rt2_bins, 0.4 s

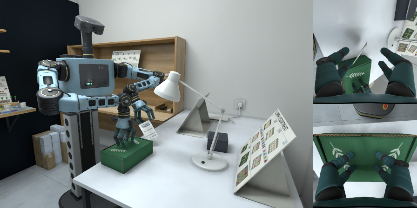R 434 -41 835, 1 0 -100, -15 99 0, 46, tips 18 -31 131, 19 31 131, -19 31 131, -19 -31 131. L 398 161 893, 57 10 -82, 81 14 58, 69, tips 18 43 131, 19 -43 131, -19 -41 131, -19 42 131. Base. Camera 1084 -568 1212, -63 75 -21, 77 64 1

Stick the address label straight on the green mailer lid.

0 133 71 159 128 128 128 97 128 122 128 128 134 128 128 133 128 128 122 128 128 128 128 128 128 128 96 128 128 128 128 128 128 128 127 128 128 128 128 128 128 128
